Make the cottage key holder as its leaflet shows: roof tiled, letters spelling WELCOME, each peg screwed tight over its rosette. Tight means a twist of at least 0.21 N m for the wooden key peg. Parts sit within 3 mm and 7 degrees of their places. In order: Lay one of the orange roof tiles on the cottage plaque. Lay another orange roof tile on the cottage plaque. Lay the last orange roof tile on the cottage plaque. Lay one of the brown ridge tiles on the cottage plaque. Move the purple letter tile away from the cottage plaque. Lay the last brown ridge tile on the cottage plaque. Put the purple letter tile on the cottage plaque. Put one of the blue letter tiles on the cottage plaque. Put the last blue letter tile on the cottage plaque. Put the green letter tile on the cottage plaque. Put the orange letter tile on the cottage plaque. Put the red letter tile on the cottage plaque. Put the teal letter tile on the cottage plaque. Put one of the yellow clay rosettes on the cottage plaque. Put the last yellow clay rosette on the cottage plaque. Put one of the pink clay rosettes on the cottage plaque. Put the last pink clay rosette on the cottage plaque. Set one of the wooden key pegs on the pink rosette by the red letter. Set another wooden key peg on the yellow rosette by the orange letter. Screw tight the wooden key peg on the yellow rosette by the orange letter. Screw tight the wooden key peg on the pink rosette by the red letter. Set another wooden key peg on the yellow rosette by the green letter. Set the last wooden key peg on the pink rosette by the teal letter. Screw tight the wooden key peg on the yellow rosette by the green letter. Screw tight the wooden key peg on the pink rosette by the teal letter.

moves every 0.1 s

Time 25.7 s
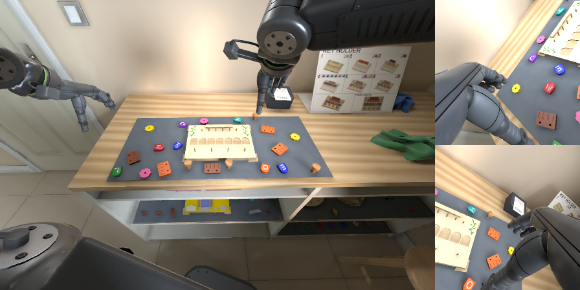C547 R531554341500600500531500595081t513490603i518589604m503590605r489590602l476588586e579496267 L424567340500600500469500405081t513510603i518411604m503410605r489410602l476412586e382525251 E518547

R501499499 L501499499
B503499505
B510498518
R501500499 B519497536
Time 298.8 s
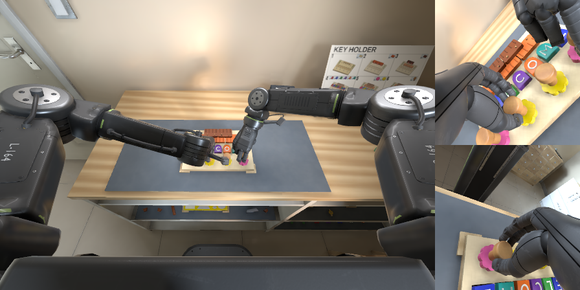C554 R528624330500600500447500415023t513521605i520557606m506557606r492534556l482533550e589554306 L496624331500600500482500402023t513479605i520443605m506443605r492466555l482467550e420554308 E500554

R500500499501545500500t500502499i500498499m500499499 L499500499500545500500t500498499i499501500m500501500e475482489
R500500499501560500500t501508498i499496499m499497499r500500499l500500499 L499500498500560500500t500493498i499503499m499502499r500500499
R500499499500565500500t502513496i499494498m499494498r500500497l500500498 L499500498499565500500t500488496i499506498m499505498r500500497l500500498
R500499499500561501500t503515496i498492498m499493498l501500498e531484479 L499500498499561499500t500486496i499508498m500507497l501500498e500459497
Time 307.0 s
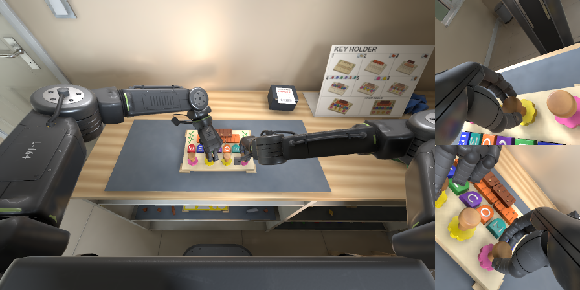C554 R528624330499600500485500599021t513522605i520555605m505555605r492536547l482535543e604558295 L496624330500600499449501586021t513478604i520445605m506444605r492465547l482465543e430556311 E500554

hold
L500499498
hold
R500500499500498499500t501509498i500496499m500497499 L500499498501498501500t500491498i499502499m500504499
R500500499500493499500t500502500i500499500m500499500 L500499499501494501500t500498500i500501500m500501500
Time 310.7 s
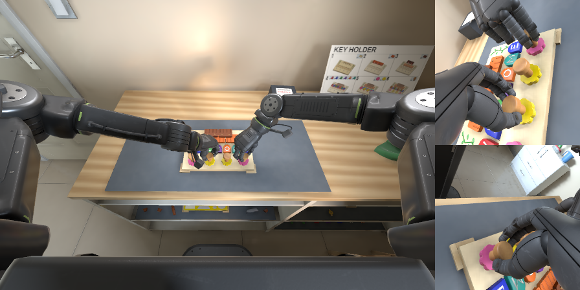C554 R528625330502600501412502453022t512521604i520556605m505557605r492534555l482533550e599551300 L496625330498600499421498438021t512476604i520443605m505442606r492466554l482467549e412547304 E500554

R500498499500542501500t501512497i499494498r500500497 L500499500500542498500l501499498e515465505
R500498499501533501500t501512497i499493498m500492497l501500498 L500499501500532498500i499506499r500500498l501499498e511485504
R500498499501528501500i499492498r500500498l500500498 L500499500500528499500t503488497r500500498
R500499499501529501500t501511497i499493498r500500498l500500498e506486494 L500499500500530499500r500500498l500500498
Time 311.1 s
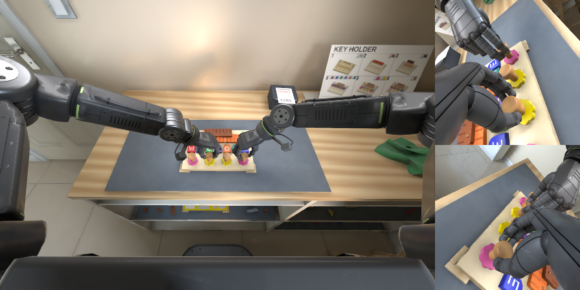C554 R528625330501600501400501494021t512523604i520556605m505556605r492534552l483533547e604545297 L496624331499600499403499476021t513477604i520444605m505443605r492466551l483466546e415539305 E500554

R500499499500532501500r500500498l500500498e506486494 L501499499500533499500
R500499499500532501500e503488496 L501499498499533499500i499506498r499500498l500500498
R500498499500529501500r500500498l500500498e505494495 L501499498499531499500
R500499498500527500500e508507494 L501499498500530499500
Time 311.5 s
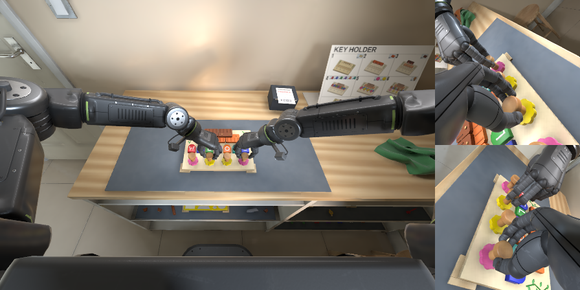C554 R528625330501600500403501524021t512523604i521556605m506556605r492533550l483533545e606541295 L496624331499600499400499507021t514477605i520444605m505444605r492466549l482466544e414550305 E500554

R500499498500529500500 L501499498500532499500t500487496r500499499l500499499
R500499498501536500500t501509498i499495499m499493498r499501498l500501499 L501499498500538499500
R500499499501544500500t502511498i499494499 L501499498500545500500
R501499500502553501500t502511497m500492497 L500499498500553500500e539509515
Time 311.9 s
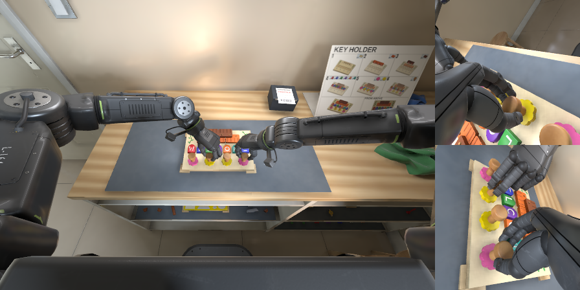C554 R528625330502600500417502555021t511523604i521556605m505557605r492534548l482533544e609549291 L496625330499600499410500544021t513477604i520445605m505444605r492465548l482465543e419556307 E500554

R501499500502556501500r500501499l500501500 L501499498500557500500t499486496i499505499m500506498r500499499e548502517
R501498500502543501500 L501499498499544500500
R500498500502525501500
R500498499 L501499499500510500500
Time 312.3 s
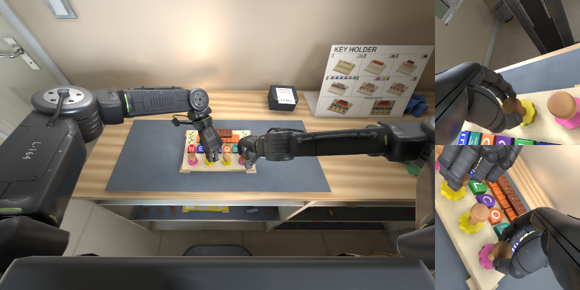C554 R528625330501600500460500591021t513522604i521555605m506556605r492535547l482534543e608557292 L496625330500600499449501586021t513478604i520445605m505445605r492464547l482465543e430557311 E500554

Rt501508498i499496499m499495499r500501499l500501499
Rm499496499
hold
L500499499500500500500
hold
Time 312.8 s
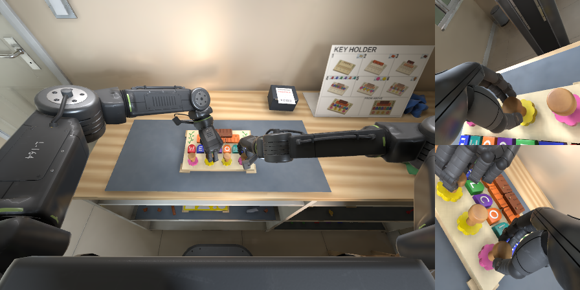C554 R528625330500600501462499592021t513522604i521555605m505556605r492536546l482535542e608558292 L496625330500600499451501587021t513478604i520445605m505444605r492464547l482465543e431557311 E500554

hold
hold
L500499499500500500500
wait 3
R501499499499496500500t500506499i499497499m500497499 L501499498502495501500t499490497i499503499m500504498e498495500
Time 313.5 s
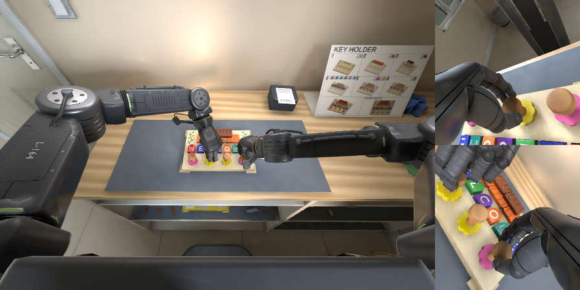C554 R528625330500600501462499592021t513522604i521556605m505556605r492536546l482535542e608558292 L496625331501600498451502587021t513478604i520445605m505444605r492464547l482465543e431557311 E500554

R501499499499488500500t500502500i500499500m500499500 L501499498502487501500t500497500i500501500m500501500
R501500499498471500500t500499500i500501500m500501500 L501499498502469501500t500501500i500499500m500499500e476490493
R501500498499454500500t500499500i500501500m500502500 L501500498502452501500t500501500i500498500m500499500
R500500497499447500500t500498500i500502500m500502500 L500500498501445500500t500501500i500498500m500498500e461486486
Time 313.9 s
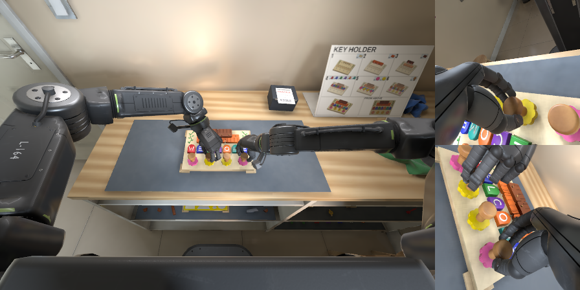C554 R528625330501600499433502574025t513521604i521559606m505558606r492536546l482535542e609554291 L496625331498600501424498565025t512481605i520443605m505443605r492464547l482465543e425554310 E500554

R500499498500449501500t500497500i500501500m500502500e494465506 L499499499500446499500t501501500i500497500m500497500e474491491
R500497500500456501500t500498500e492477507 L499498498500453498500t501501500m500497500e476482490
R500497501501462502500i500500499e495496505 L499498499500459498500e486487493
R500498501500463501500 L500499498501461499500i500499500r500500501l500500501e492469495
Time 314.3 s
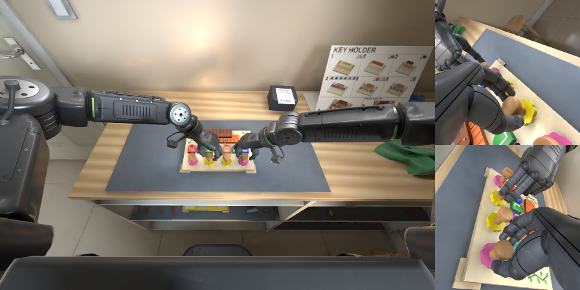C554 R528625330502600499407502538028t513519604i521559606m505560606r492536546l482535542e608547293 L496625331499600500403499523029t513482605i520441605m505440605r492464547l482465543e416549306 E500554

R499498500500462501500 L500499499501461500500r500501504l500500503e504462499
R499499498500464501500 L500499499501463500500i500499500r500501503l500501503e512458501
R499499498500468502500 L499499499500467499500r500501505l501503503e513467501
R499499498500470501500i500501501r500500501l500500501 L500499496500470499500t499500500r500501504l501502503e498492498
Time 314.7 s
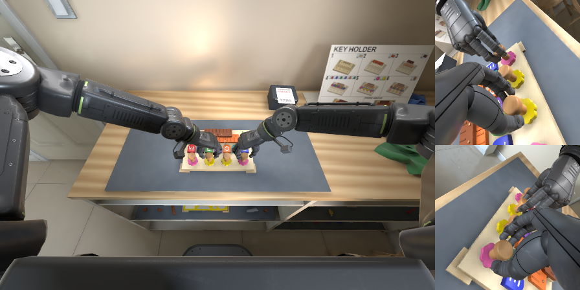C554 R528624330500600500400500495028t513519604i521560605m505560606r492536546l482535542e607552294 L496625331498600501403499477029t513482605i520440605m506440605r492466552l482467547e418536306 E500554

R499499499500469501500 L501499496499469499500r500501504
R499499499500461500500 L501499497500459499500r500500502l500500502
R499500499500451500500m500501500e469512522 L500499501502447499500
R499499499500441500500r500499501e460505527 L499498503503436499500r500500501l500500501
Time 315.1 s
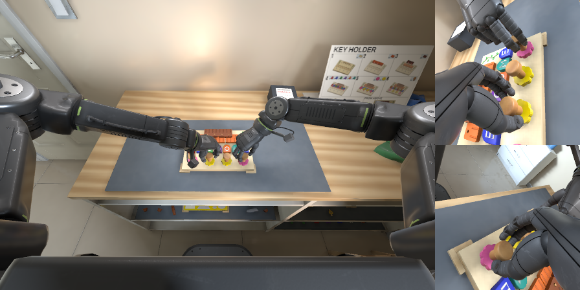C554 R528625330500600500413500452029t513519604i521561606m505560606r492536547l481536543e602556298 L496625330498600499423498436030t512482605i520440605m506439605r492466555l482467549e412546304 E500554

R499499499500436500500i499500500r500498502l501498502e449492531 L499497503503432499500e514539507
R499499499499450500500r500498503l501497503 L499497501503447499500
Rr500499505l501498504e472488515 L500497500502469499500
R500499499500489499500i500499499 L500499499502487500500
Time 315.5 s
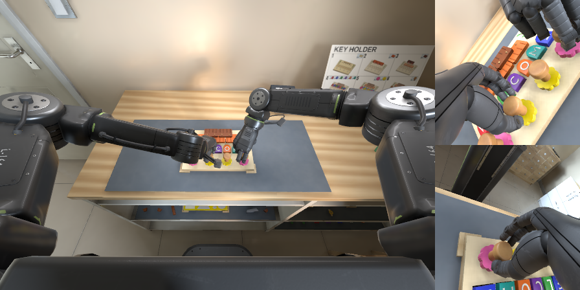C554 R528625330500600499448499415030t513519604i520561606m505561606r492534552l482533547e589554306 L496624330500600500467500405030t512482605i520440605m506440605r492466556l482467550e416556305 E500554

Rr500500503
Rm501500500l500500501
Rr500500502l500500501
R501499499500501500500t500505500i500496500m500494499l500500502 L500500500499501500500t500494500i500505500m500505500
R500499499500504500500 L500499500499504500500
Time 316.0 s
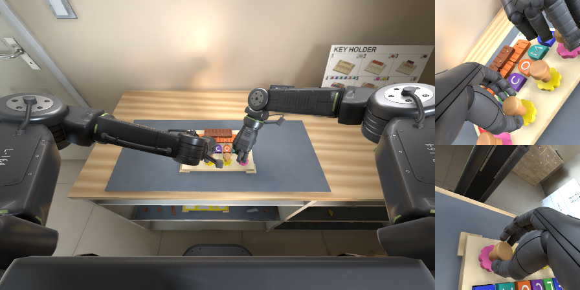C554 R528625330500600500449500414027t513519604i520559605m505559605r492534555l482533549e588553306 L496625330500600501469501405027t512481605i520441605m506441605r492466556l482467550e416557306 E500554

R500499499501514500500i500496500m500495500 L500499499499515500500t500494500i500505500m500505500e492490497
R500499499501533500500t500499500i500496500m500501500 L499500498499535500500t500499500i500501500m500501500
R500500499501549500500i499496500m500501500 L499500498499551500500t501493498i499502499m500503499r500500499
R500500499500558500500t501505499i499499500m500497499e538491477 L499500498499561500500t501488497i499505499m500505498r500500498l500500498e491462495
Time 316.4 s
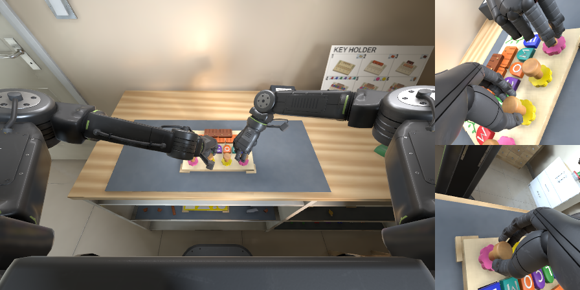C554 R528625330501600500427501432024t512520605i521555605m505558605r492534555l482533550e594552303 L496625330499600499442499418022t513478605i520443605m505442606r492466555l482467550e413553304 E500554

R500499499500556501500t501511498i499497499m500494498r500500498l500500499 L499500498499558499500t501486496i499507498m500508497r500500497e504457501
R500498500500547501500t501515496i499495498m500492497l501500498 L499499499499549499500t501488496i499508498l501500498e511462504
R500498500500538502500i499493498r500500497 L499499500500538498500i499507498m500509497r500500498l501499498e511479504
R500498499501530501500l501500498 L500499501500530499500r500500498e504498502
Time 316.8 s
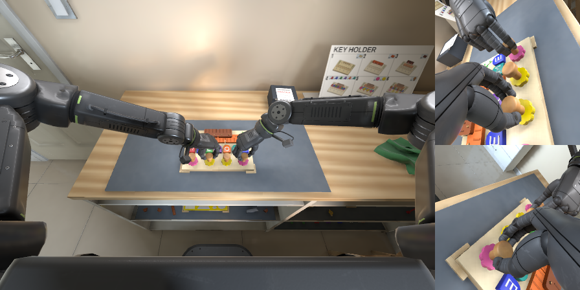C554 R528625330501600500402501481021t513523604i520556605m505557605r492534553l483533548e602548297 L495625330498600499407498464021t512476604i520444605m505442605r492466553l483467547e414541305 E500554

R500499499501528500500m500492498r500500498l500500498e508489493 L500499500500528499500r500500498l500500498
R500499500501530500500i498492498r500500498l500500498e506486494 L500499499500531499500
R500499500500532500500m499491497r500500498l500500498e503485496 L500499499500534499500t500487497r500500498l500500498
R500499500500530501500e500485498 L500498499500532499500
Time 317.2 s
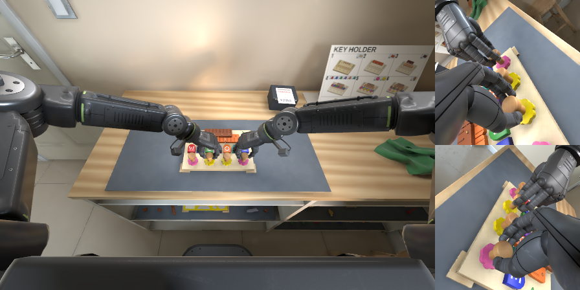C554 R528625331501600500401501510021t513523604i520556605m506557606r492533551l482533546e605543295 L496625331499600500400499492021t514477604i520444605m505443605r492467551l482467545e413547305 E500554

R500499499500528501500t500512497r500500498l500501498e501491498 L500499499500530499500
R500499498500527501500e508506494 L500499498500529499500t499487496r500499498l500499499
R500499498500531500500e514524490 L500499498500533499500
R500499499500538499500m500492497r500501499l500501499 L501499499500540500500
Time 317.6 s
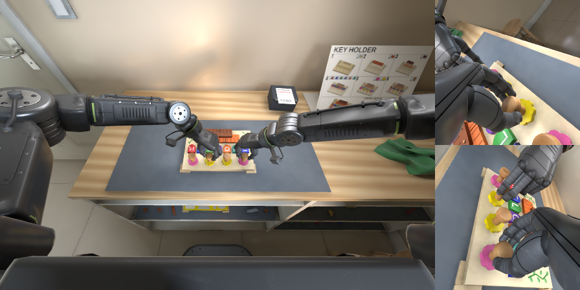C554 R528625330500600499409500541020t513523604i520556605m505556605r492533549l482534544e607543293 L496625331500600500404500526021t513477604i520444605m505443605r492466548l482466544e415554306 E500554

R501499500501548499500 L501499499500549500500
R501499500502556500500 L501499499500557500500r499499499l500499499e546507518
R501498500503553501500 L501499498499553500500e547497517
R501498500502537501500i499493498r499501499 L501498499499537500500
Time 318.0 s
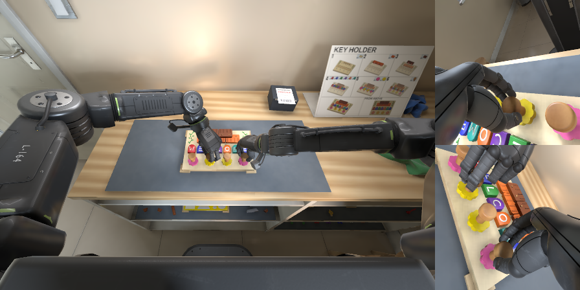C554 R528625330501600499448501585020t512523604i520556605m505557605r492534548l482535543e609556291 L496625330500600500437500578021t512478604i520445605m505444605r491465547l482465543e427557310 E500554

hold
hold
hold
hold
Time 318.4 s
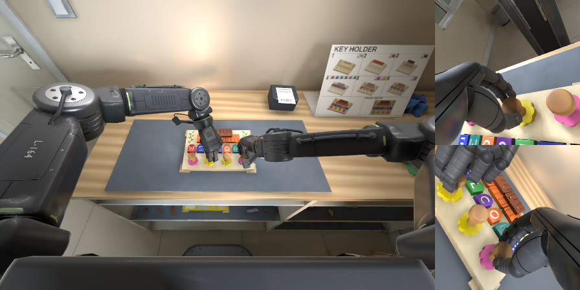C554 R528624330500600500462500593020t513523604i520556605m505556605r491535547l482535543e608558292 L496624330500600499450501587021t513478604i520445605m505444605r491465547l482465543e431556311 E500554

R501499500501495500500t500510497i499494498m500494498r500501500 L501499498501495500500t500489497i499503499m500505498r500499500
R501499499500487499500t500504499i500498499m500498499 L501499498502489500500t500496499i500501499m500502499
R502499499500471499500t500499500i500501500m500501500r500499500e508484495 L501499498502473500500t500501500i500499500m500499500r500501500e480495494
R502499499499456499500i500501500r500499500 L500499499501459500500t500501500r500501500
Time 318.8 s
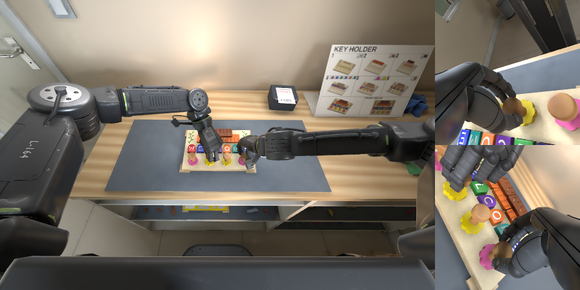C554 R528624330501600500452500587022t514522604i520557605m505557605r491535547l482535543e609556292 L496624330500600500441499581023t512480605i520445605m505444605r491464547l482465543e428555311 E500554

R501499499499449500500t499498500i500502500m500502500 L500499499501452500500t500501500i500498500m500497500e467489489
R500499499500450501500t499497500i500501500m500502500 L499499499500454499500t501501500i500497500m500497500
R500498500501456501500t500497500i500501500m500502500e492477507 L499499499500459499500
R500497501501462501500e495493504 L499499499500464499500
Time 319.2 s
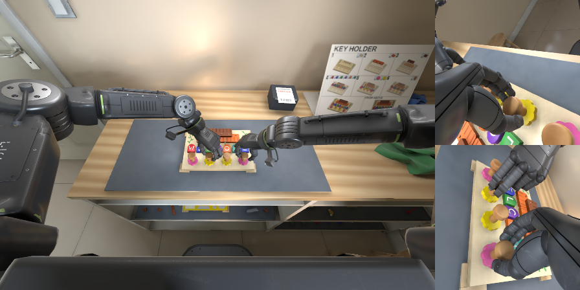C554 R528624330502600499413502549028t513519604i520560605m505560606r491535547l482535543e609546292 L496624331499600501409499542028t513481605i520442605m505441605r491465547l482465543e418551307 E500554

R500498502501464501500 L500499499500466499500r500500502l500501502
R500499500500462501500 L500499498501465499500i500499500r500501503l500501503
R499499500500459501500r500500502l500499503 L500499499501462500500m500499500r500501506l500502505
R499498499499458501500 L500499499501461500500l500501503e523446503
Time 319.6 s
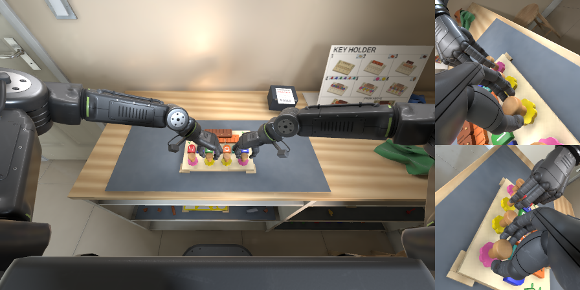C554 R528625331502600500400501509029t513519604i520560606m505561606r492535548l482534544e607550293 L496625331499600501400499503028t513482605i520441605m505440605r492466551l482466546e415543306 E500554

R499498498499465501500l500499502 L500499499500468499500l500500502
R499499498500474501500r500500502l501499502 L499498497499477499500r500500502l501500501e533455503
R500499499500482501500l501499503 L500498496499484499500r500500502l501500501e511482500
R499499499500484500500 L500499496499485499500l500500501e482516497
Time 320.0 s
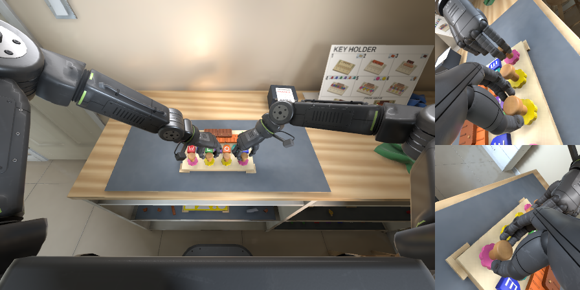C554 R528624331500600500403500475029t513519604i520560606m505561606r492534551l482533547e604555296 L495625331499600500404499472029t513482605i520441605m505440605r492466554l482467548e424528307 E500554

R499500499500475500500m501500500r500500502l500500502 L500501497500477499500l500500501e460549493
R498500499500462499500e474506518 L499500499501464500500l500500501
R499500499500448499500r500500502l500500501e461501526 L498499502502450500500
R499499499500440500500r500500502l500500501e451489530 L498497503502443500500
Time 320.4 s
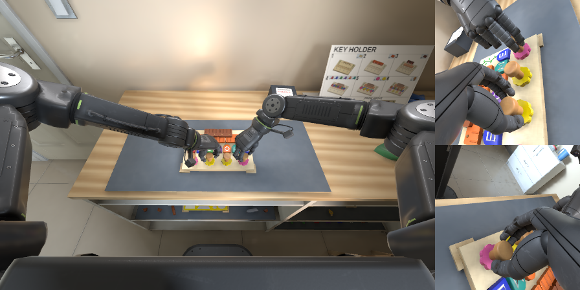C554 R528625330501600500418501442029t513519604i520560606m506561606r492534553l482533549e598556301 L496625330498600499418498442029t513482605i520441605m505439605r492466555l482467549e413544305 E500554

R500498499500452500500 L499497502503454499500
L500497501502472499500
Rr500500501 L501499499
R501500499500497499500
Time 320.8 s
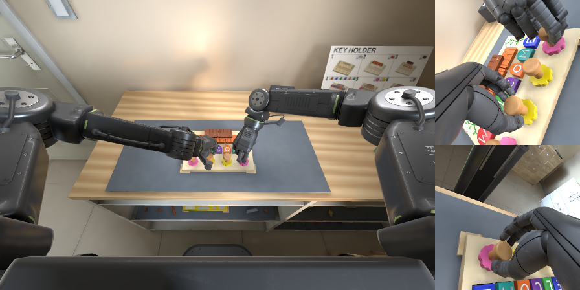C554 R528625330500600500448500414029t513519604i520560606m506561606r492534554l482533550e589554306 L496625331500600500447500415029t513482605i520441605m505439605r492466555l482467549e413553304 E500554

R500500499t499500500
Rr500499501
R500499499500501500500t500505500i499494500m500494500 L500500499500502500500t500494500i500503501m500505501l500501501
R500499499500504500500t500505500 L500499499500504499500m500505501
